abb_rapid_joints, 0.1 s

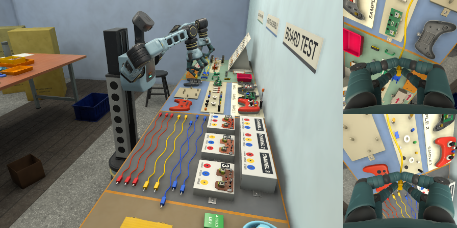R joints 139 52 -107 105 -67 95 -112, 454 -218 178, 24 0 -97, 93 -29 23, 0, tips 19 -4 109, 19 8 109, -19 13 129, -19 -11 130. L joints 138 49 -108 101 -65 95 -110, 459 212 179, 20 -1 -98, -92 -35 -18, 0, tips 19 4 109, 19 -8 109, -19 -14 130, -19 10 130. Torso joints 481. Base. Camera 602 -1496 539, -21 88 -43, 97 22 -1
T_ROB_R: MoveAbsJ [138.7,51.9,-107.4,105.2,-67.4,94.7,-111.9], vmax, fine, tool0;
T_ROB_R: g_MoveTo 0.0;
T_ROB_R: Set_thumb [18.6,-4.2,109.3];
T_ROB_R: Set_index [18.6,8.2,109.1];
T_ROB_R: Set_middle [-18.6,12.7,129.2];
T_ROB_R: Set_ring [-18.6,-10.9,129.7];
T_ROB_L: MoveAbsJ [138.1,49.3,-108.2,101.2,-65.0,95.0,-110.4], vmax, fine, tool0;
T_ROB_L: g_MoveTo 0.0;
T_ROB_L: Set_thumb [18.6,4.2,109.2];
T_ROB_L: Set_index [18.6,-8.2,109.3];
T_ROB_L: Set_middle [-18.6,-13.6,130.0];
T_ROB_L: Set_ring [-18.6,10.1,129.9];
Set_torso [481.4];
Set_base [0.0,0.0,0.0];

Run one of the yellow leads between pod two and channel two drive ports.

T_ROB_R: MoveAbsJ [140.8,53.2,-105.2,105.5,-66.2,94.4,-106.9], vmax, fine, tool0;
T_ROB_R: Set_thumb [18.6,-3.1,107.6];
T_ROB_R: Set_index [18.6,5.2,107.3];
T_ROB_R: Set_middle [-18.6,3.4,125.2];
T_ROB_R: Set_ring [-18.6,-1.1,125.0];
T_ROB_L: MoveAbsJ [140.2,50.9,-105.9,101.6,-63.3,94.8,-106.4], vmax, fine, tool0;
T_ROB_L: g_MoveTo 0.1;
T_ROB_L: Set_thumb [18.6,3.2,107.9];
T_ROB_L: Set_index [18.6,-5.5,107.7];
T_ROB_L: Set_middle [-18.6,-4.4,126.8];
T_ROB_L: Set_ring [-18.6,1.5,126.9];
Set_base [-0.1,0.0,0.0];
